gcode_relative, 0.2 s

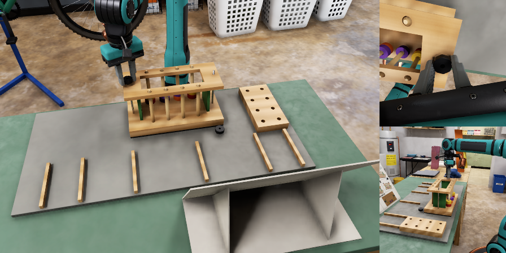R 490 -137 185, 0 -1 -100, 52 -85 1, 29. Camera 1290 29 749, -72 2 -70, 4 100 -1

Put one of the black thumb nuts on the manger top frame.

G91 G1 X-0.2 Y0.2 Z-0.1 A0.1 B0.0 C-18.3 S0.0
